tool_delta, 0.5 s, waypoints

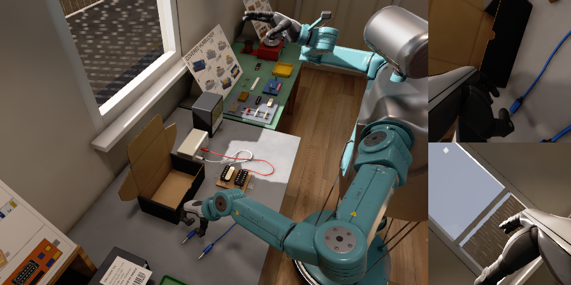R 127 322 855, -86 -12 -49, -47 -16 87, 96, tips 15 -12 123, 21 106 124, 4 106 125. L -87 799 455, -26 93 -27, 73 1 -68, 15, tips 17 -26 106, 17 -68 107, 6 -44 74. Base. Camera 1619, -1 69 73, 100 2 0

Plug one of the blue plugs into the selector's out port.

R500500500 L515500541499499501493t500495500i500505500m500500499
